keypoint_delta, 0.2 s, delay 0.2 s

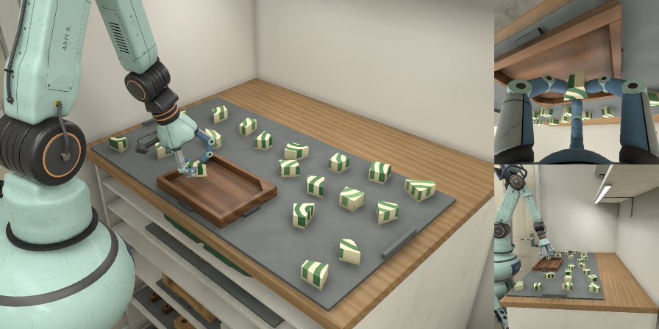R -140 645 1049, 34 94 9, 12 -14 98, 28, tips 0 -22 132, 19 11 132, -18 11 132. Base. Camera 1592, -1 52 85, 100 3 0

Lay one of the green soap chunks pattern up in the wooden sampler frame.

R500510500502497514498501486t500507496i491492493m508495495 B500500500
